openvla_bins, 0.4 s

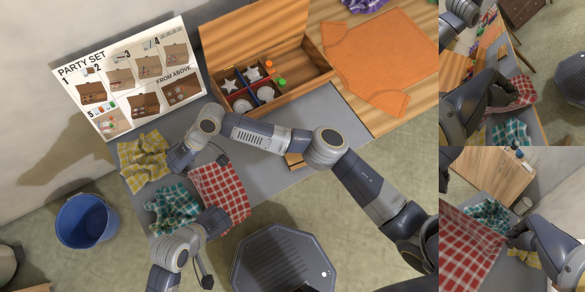R -109 78 864, 0 38 92, -84 50 -21, 0, tips 14 42 126, 25 50 126, 5 50 127, -10 43 56, -22 42 51. L 0 235 809, 2 25 97, -82 56 -13, 0, tips 15 -41 125, 24 -50 126, 7 -50 127, -10 -43 56, -22 -42 51. Base. Camera 946, -1 -32 -95

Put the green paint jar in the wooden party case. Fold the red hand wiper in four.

143 124 133 121 118 136 1 128 128 128 128 128 128 128 128 128 128 128 128 128 128 128 139 125 132 121 120 136 0 128 128 128 128 128 128 128 128 128 128 128 128 128 128 128 128 128 128
